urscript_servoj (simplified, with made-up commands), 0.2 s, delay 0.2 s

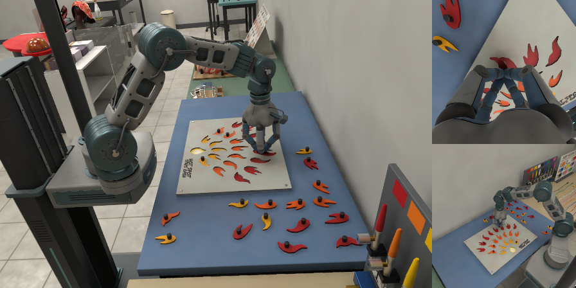R joints 60 -87 33 87 0 59 -144, 533 62 59, 1 0 -100, -99 15 -1, 6, tips 0 -12 158, 12 0 157, 0 13 158, -13 0 157. Torso joints 582. Base. Camera 459 -831 642, -7 84 -53, 100 2 -9
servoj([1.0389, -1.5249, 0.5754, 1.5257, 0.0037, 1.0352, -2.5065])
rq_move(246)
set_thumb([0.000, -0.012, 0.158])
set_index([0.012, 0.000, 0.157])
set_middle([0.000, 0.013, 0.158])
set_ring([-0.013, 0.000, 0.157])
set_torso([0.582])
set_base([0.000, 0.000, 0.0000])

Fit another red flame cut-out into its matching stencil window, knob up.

servoj([1.0809, -1.5664, 0.5428, 1.6044, 0.0030, 0.9948, -2.7528])
rq_move(255)
set_thumb([0.000, -0.001, 0.152])
set_index([-0.004, 0.000, 0.148])
set_middle([0.000, -0.004, 0.148])
set_ring([0.000, 0.000, 0.150])
set_base([0.000, 0.000, 0.0001])
